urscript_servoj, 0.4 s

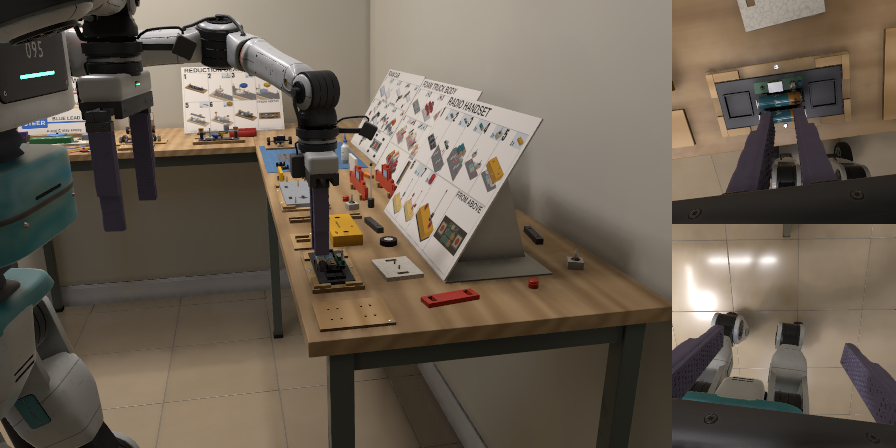R joints 105 30 -86 130 -72 90 -79, 279 -79 192, 0 0 -100, 0 -100 0, 128. L joints 94 28 -107 84 -85 76 -116, 515 144 53, 0 0 -100, 16 -99 0, 22. Torso joints 365. Base. Camera 536 -840 401, 1 95 -30, 100 -1 -2
servoj([1.8392, 0.5200, -1.5034, 2.2771, -1.2636, 1.5696, -1.3765]) # right
rq_move(0) # right
servoj([1.6411, 0.4927, -1.8595, 1.4717, -1.4811, 1.3250, -2.0226]) # left
rq_move(212) # left
set_torso([0.365])
set_base([0.000, 0.000, 0.0000])

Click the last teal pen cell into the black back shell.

servoj([1.6224, 0.4886, -1.8657, 1.4641, -1.4940, 1.3086, -2.0224]) # left
